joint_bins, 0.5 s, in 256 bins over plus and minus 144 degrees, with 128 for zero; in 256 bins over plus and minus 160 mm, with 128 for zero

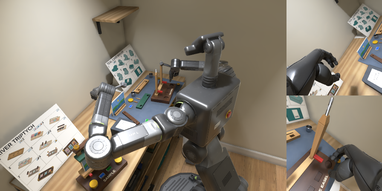R joints 54 56 -59 98 33 -87 98, 527 -389 965, 14 7 -99, 53 -85 1, 31, tips 15 24 124, 24 70 126, 6 70 125, -10 40 66, -21 39 60. L joints 109 78 -94 124 69 -58 41, 457 291 1175, 26 -5 -97, -94 20 -26, 24, tips 15 -27 124, 24 -66 125, 6 -66 125, -10 -41 66, -22 -40 59. Torso joints 374. Base. Camera -373 719 1860, 60 -53 -59, -70 -71 -7

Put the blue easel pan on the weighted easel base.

123 134 126 145 126 136 122 82 128 128 128 128 128 128 128 128 128 128 128 128 128 128 128 128 128 128 128 128 128 128 64 128 128 128 128 128 128 128 128 128 128 128 128 128 128 128 128 128 128 128
